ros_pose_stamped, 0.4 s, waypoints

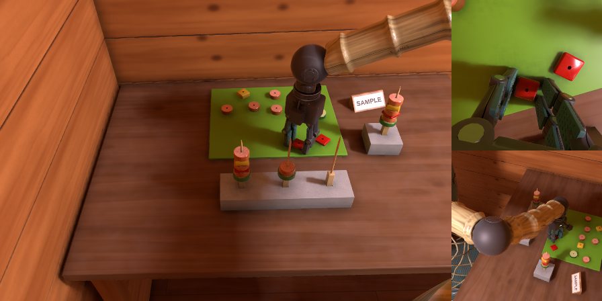R 723 -221 28, 1 0 -100, -83 -55 -1, 41. Base. Camera 128 193 725, 66 -23 -72, -36 -93 -4
pose: {position: {x: 0.7227, y: -0.2206, z: 0.0278}, orientation: {x: -0.881, y: 0.474, z: -0.003, w: 0.002}}
gripper: {position: 0.0407}
base: {forward: 0.0000, left: 0.0000, turn_left: 0.000}

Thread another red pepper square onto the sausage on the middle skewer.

pose: {position: {x: 0.7227, y: -0.2208, z: 0.0272}, orientation: {x: -0.881, y: 0.474, z: -0.003, w: 0.003}}
gripper: {position: 0.0227}
